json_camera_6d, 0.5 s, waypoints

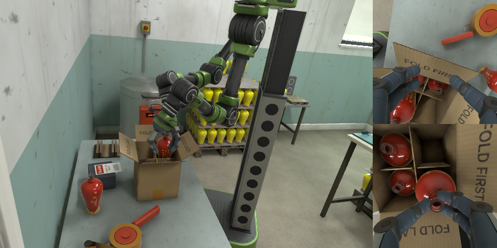R -90 42 1154, -10 89 44, -25 -45 86, 10, tips 0 -13 145, 12 12 146, -12 14 146. L -85 94 968, -8 90 43, -87 15 -46, 43, tips 0 31 146, 12 -30 147, -12 -30 147. Base. Camera 785, 11 -90 -41
{"right": {"position": [-0.090, 0.042, 1.154], "rotation": [-0.962, 0.021, -0.272, -0.252, -0.450, 0.857], "gripper": 0.010, "thumb": [0.000, -0.013, 0.145], "index": [0.012, 0.012, 0.146], "middle": [-0.012, 0.014, 0.146]}, "left": {"position": [-0.085, 0.094, 0.968], "rotation": [0.480, 0.415, -0.773, -0.873, 0.146, -0.465], "gripper": 0.043, "thumb": [0.000, 0.031, 0.146], "index": [0.012, -0.030, 0.147], "middle": [-0.012, -0.030, 0.147]}, "base": [0.000, 0.000, 0.000]}

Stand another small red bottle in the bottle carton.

{"right": {"position": [-0.097, 0.104, 1.181], "rotation": [-0.962, 0.018, -0.273, -0.252, -0.448, 0.858], "gripper": 0.000, "thumb": [0.000, 0.004, 0.137], "index": [0.012, -0.002, 0.140], "middle": [-0.012, -0.002, 0.139]}, "left": {"position": [-0.085, 0.094, 0.968], "rotation": [0.480, 0.415, -0.773, -0.873, 0.146, -0.465], "gripper": 0.043, "thumb": [0.000, 0.031, 0.146], "index": [0.012, -0.030, 0.147], "middle": [-0.012, -0.030, 0.147]}, "base": [0.000, 0.000, 0.000]}
